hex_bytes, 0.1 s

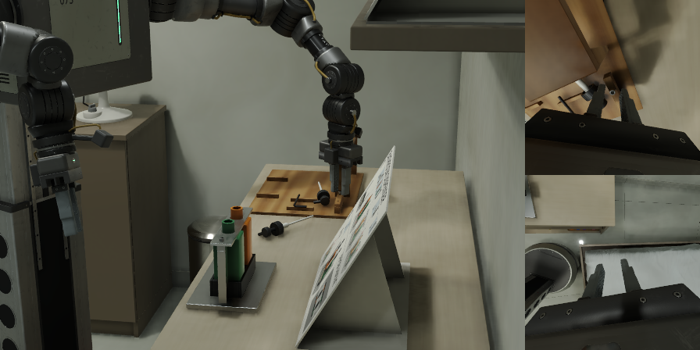R -319 490 1335, 18 96 -22, 3 -23 -97, 30. L 192 682 2121, 0 100 0, 67 0 -74, 26. Camera 733, 0 29 96, 100 1 0

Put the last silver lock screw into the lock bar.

800800800800800800BA2800800800800800800FAF
